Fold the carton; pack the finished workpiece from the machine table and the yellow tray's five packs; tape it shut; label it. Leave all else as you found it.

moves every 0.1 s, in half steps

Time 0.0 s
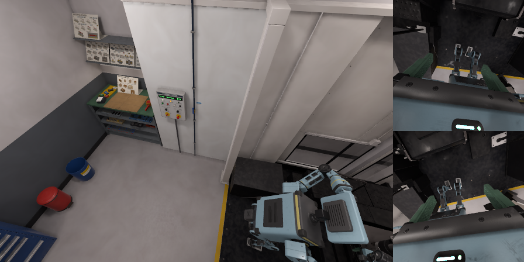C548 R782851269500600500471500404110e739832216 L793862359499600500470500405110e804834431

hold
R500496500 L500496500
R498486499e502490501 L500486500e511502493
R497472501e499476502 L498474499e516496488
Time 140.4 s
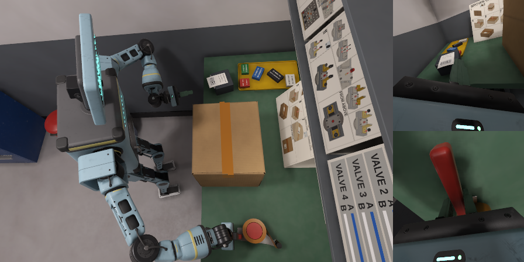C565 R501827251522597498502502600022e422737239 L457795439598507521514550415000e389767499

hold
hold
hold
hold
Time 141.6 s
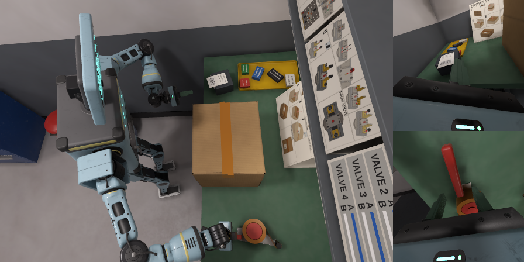C565 R499809251521598499502501600060e414734235 L457795439598507521515550415000e389767499

R497466501
hold
L500500500
hold
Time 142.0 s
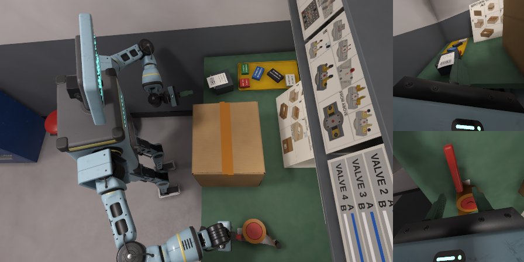C565 R498803251521598499502501600060e413733235 L457795439598507521514550415000e389767499

R500500500500500500540 L512498495507506500540
R500500500500500500540 L534496485520514502540
R500500500500500500540 L551496476528520504540e529470498
R500500500500500500528 L553496473529522505540e532466497
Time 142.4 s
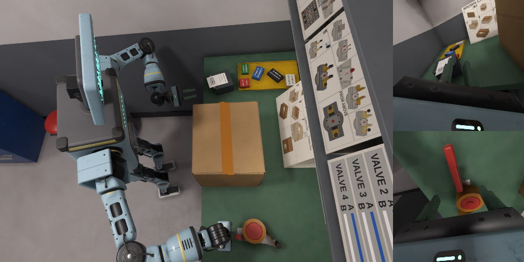C565 R498803251521598499502501600096e413733235 L463794436599506513506560420030e392763499

L552496474529522505540e527468497
L551498476530522504540e525468496
L549500475530522504540e525468493
L548500477530520504537e526468492
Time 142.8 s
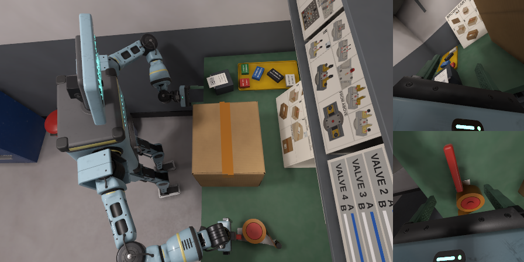C565 R498802251521598499502501600110e413733235 L474794430600508498493577436088e398757498

L547500479530520504500
L547502479532520505500
L546500480532520505500
L545500482530520504500
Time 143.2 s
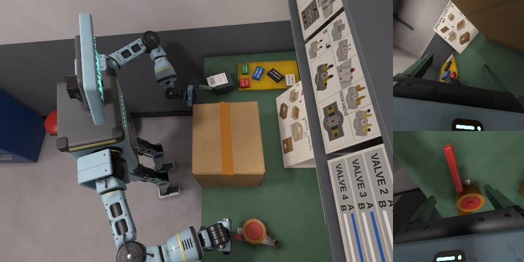C565 R498803251521598499502501600110e413733235 L484794426598512485483589458110e404750496

L541500485530520504500e526462487
L540500486531520502500e527460485
L541500485530520501500
L540500486530520501500
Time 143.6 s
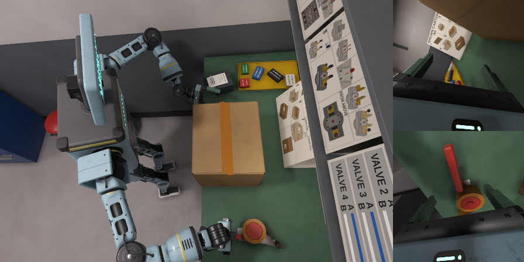C565 R498803251521598499502501600110e413733235 L492794423595517475478595480110e409742493

L538500490531522502500
L537500491531522502500
L535502492530522501500e511480488
L535500492528522500500e509486489
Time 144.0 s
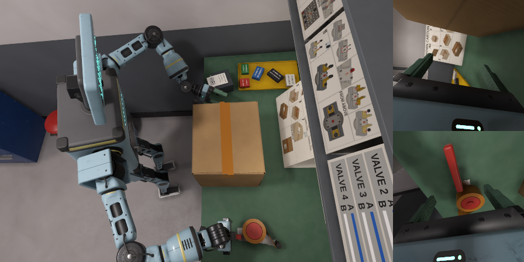C565 R498803251521598499502501600110e413733235 L502794420590526464476597509110e413736490

L532498493528524500500
L529498494528524500500
L528498495527524497500
L525496496525526496500
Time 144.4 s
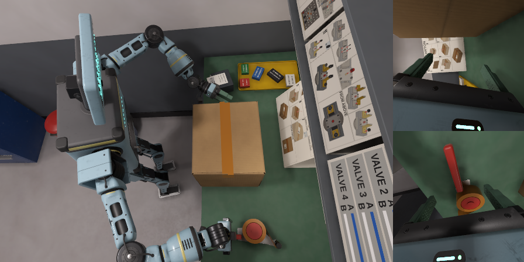C565 R498803251521598499502501600110e413733235 L508794418583533454481593533110e415733487

L522496499524528495500
L521496500524528495500
L518496501522528494500
L516494500520530493500
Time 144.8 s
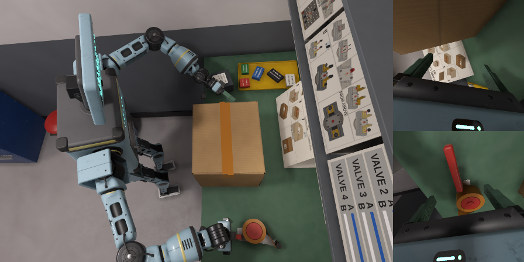C565 R498803251521598499502501600110e413733235 L513793418574538445492587550110e414739488

L511496504518530492500
L508492509517530491500
L506488506513530489500
L503486502510532487500
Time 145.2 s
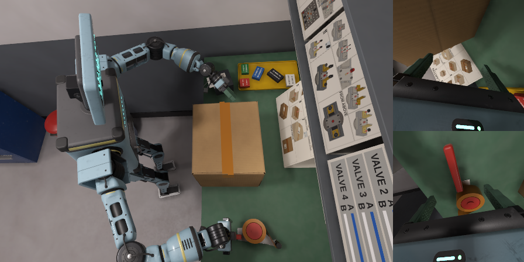C565 R498803251521598499502501600110e413733235 L515791419563542434511579560110e411754486

L501484503509532484500
L498482503507532483500
L495482504506532482500
L493482505502532480500
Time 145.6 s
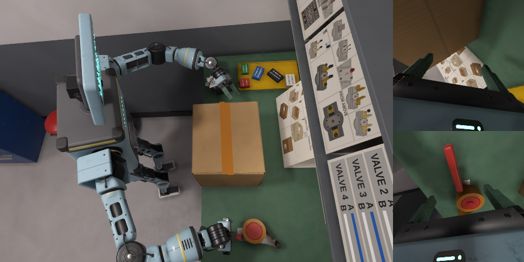C565 R498803251521598499502501600110e413733235 L515787420549538422538572559110e413759482

L492480507501530478500
L490478506500528477500
L489478507498528476500
L489478507497528477500
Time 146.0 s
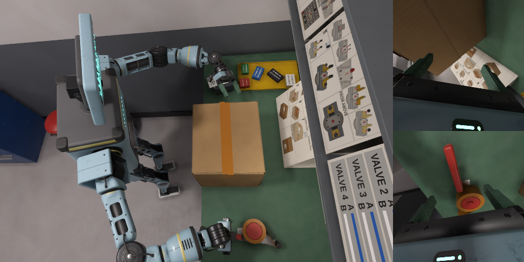C565 R498803251521598499502501600110e413733235 L513782421538532413559564549110e415760478

L486478508495528476500
L486476508494526474500
L485478510494524474500
L483476509494524474500
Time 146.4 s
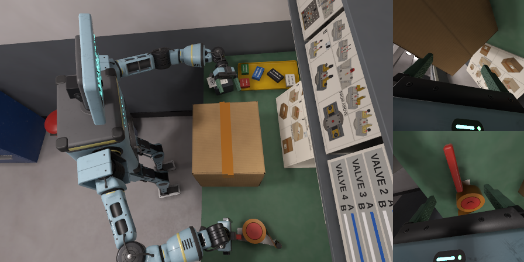C565 R498803251521598499502501600110e413733235 L510777424524521405580551531110e419759473

L487482506493518480500
L494492503496510491500
hold
hold
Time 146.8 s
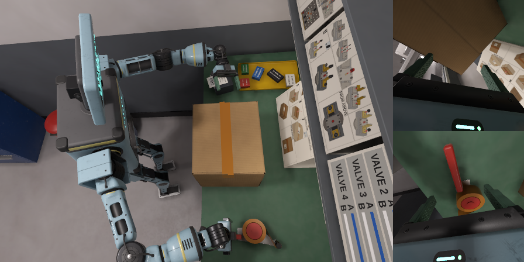C565 R498803251521598499502501600110e413733235 L508774425517516403587543522110e422757469

L500500500
R502500504 L498500503500498500500 B500500499
R503500511500498500500 L494500510 B501499497
R505500519500496500500 L490500522500496500500 B502497493
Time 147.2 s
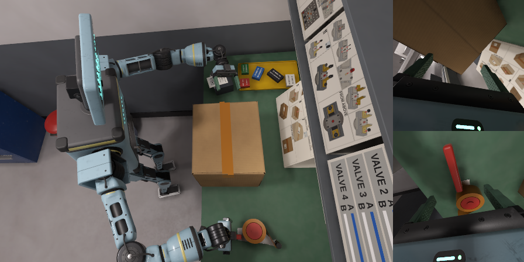C565 R498803251521598499502501600110e414733235 L507774425518516403587543523110e421758470

R509500528500496500500 L485500530500496500500 B504495489
R512502535500494500500 L479502536500494500500 B505493486
R514502543500494500500 L475500543500494500500 B505492484
R515500550500492500500 L468500551500492500500 B506492482
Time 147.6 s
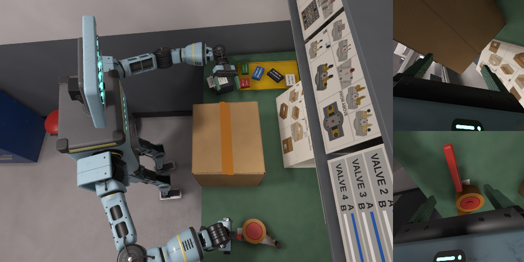C565 R498803251521598499502501600110e414733232 L508775425518516403587543523110e421761476

R515500555500492500500e531492514 L465498556500492500500 B507491480
R515500557500492500500 L465500561500492500500 B507490479
R518498557500492500500 L466500559500492500500 B507490478
R516500556500492500500 L465496556500492500500 B507490478
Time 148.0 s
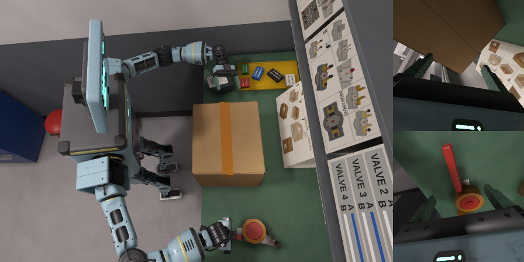C565 R499803252521598498502501600110e416732228 L508774425518517403587543523110e421764482

R515500555500492500500 L464500555500492500500 B506491479
R514500552500492500500 L467500553500492500500 B506492481
R513498545500492500500 L472498549500494500500 B505492483
R513500538500494500500 L477502540500496500500 B505493485
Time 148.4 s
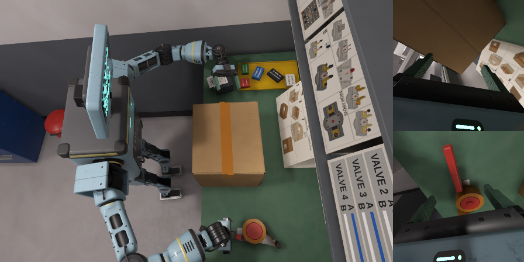C565 R498802251521598498502501600110e417731225 L508774425518517403587543524110e421764484

R509502528500496500500 L480502530500496500500 B504495488
R506500522500496500500 L487498523 B503496492
R503498515 L492500514 B501498495
R502500508 L496500507498498499500
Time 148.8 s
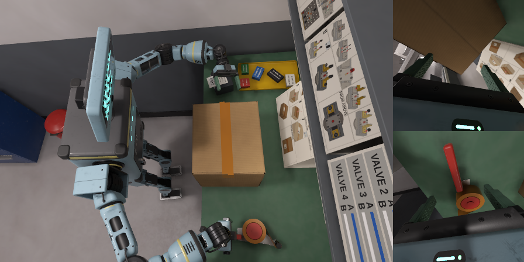C565 R498803251521598498502501600110e417731223 L508774425517517403587543523110e421764485

R503500506 L493500508 B500499498
R506500513500498500500 L491500516500498500500 B502498495
R510500519502496501500 L488500521500498500500 B503497491
R512502528502494501500 L484500528500496500500 B503496489
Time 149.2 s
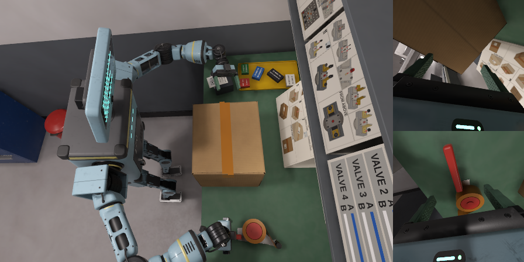C565 R498803251521598498502501600110e418731223 L508774425518516403587543523110e421764486

R512500535500494500500 L480500535500494500500 B503495486
R514498540498494499500e526492515 L476498542500492500500 B504494484
R518500545500492500500e531490518 L473500547500492500500 B505493482
R520500549500492500500 L471500550500494500500 B505493480
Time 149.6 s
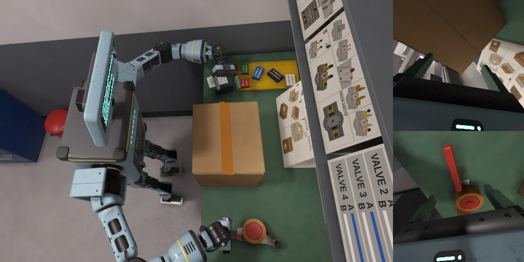C565 R498802252521598498502501600110e419730222 L508774425518516403587543524110e421762487

R519502550500492500500 L469502554500492500500 B505493478
R519498555500492500500 L465498556500492500500 B505492478
R521500556500490500500 L464500558500492500500 B505492478
R522502554500490500500 L468500555500492500500e452470532 B506492478
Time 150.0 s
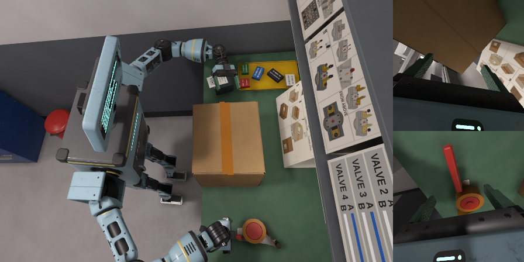C565 R498803251521598498502501600110e420730220 L507774425518516403587543523110e421759488

R522500554500492500500 L469500554500492500500 B506492478
R520498553500492500500 L469500554500492500500 B505492478
R518500549500492500500 L468500551500492500500 B505493479
R516500544500492500500 L470496548500494500500 B505493481
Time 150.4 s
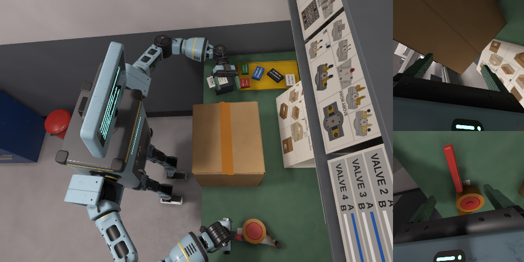C565 R498803251521598498502502600110e420730218 L508774425518516403587543523110e422751488

R515500541500494500500 L476500542500494500500 B504494484
R514502536500494500500e523494516 L480502535500494500500 B503495486
R511500529 L483498529500496500500 B503496488
R509498521500496500500 L487498523500498500500 B502497491
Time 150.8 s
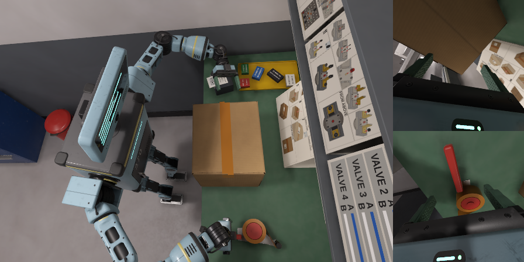C565 R498803251521598498502502600110e421730217 L508774425518516403587543523110e424745487

R506498513 L492500514500498500500 B501498494
L496502507
R499500502
L499500502
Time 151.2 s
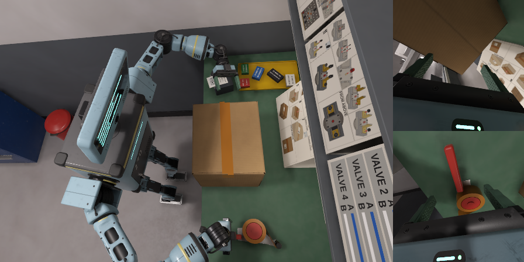C565 R498803251521598498502502600110e421730217 L508774425518516403587543523110e424743487

R500500500
hold
hold
R505496499502504485500 L494492494498502499500
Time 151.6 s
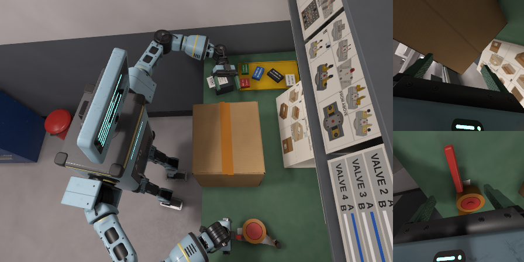C565 R498803251521598498502502600110e421730217 L508774425517516403587543523110e424743487

R510490499504506470500 L488486489
R508488498507508465500 L485482487499502497500
R508488498507508465500 L485482487498502496500
R510488499505506464500 L486484485498504496500
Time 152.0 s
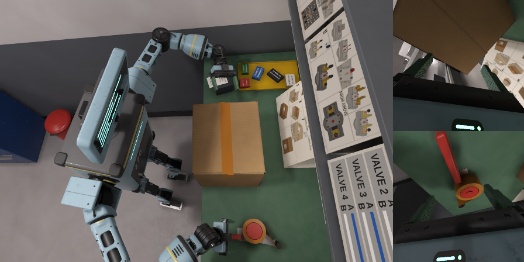C565 R500800251546589500508496600110e413732212 L504770422516514402588542521110e423740488

R510486499505504464500 L487486486498504496500
R507484500505502464500 L487486486496504495500
R502484501505500464500 L488486484496504495500
R500484504505496464500 L490488485497504494500
